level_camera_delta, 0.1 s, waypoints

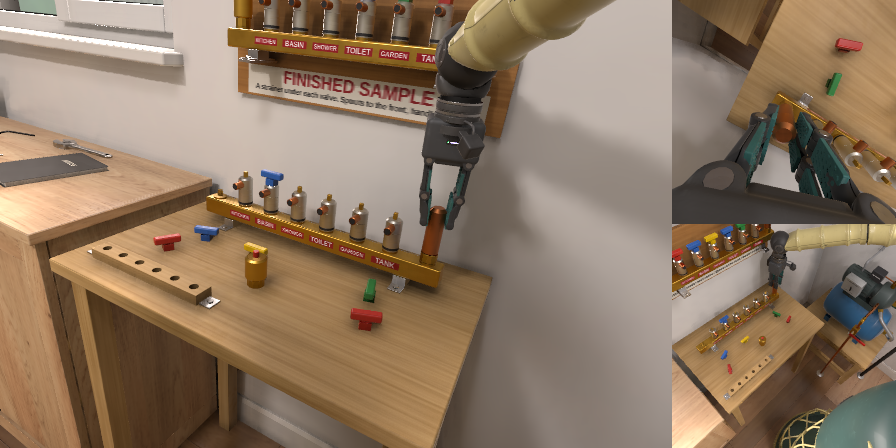R 185 226 597, 2 100 3, -97 2 23, 26. Camera 1131, 4 40 91, 100 -9 0

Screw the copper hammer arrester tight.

R499500497501551502492
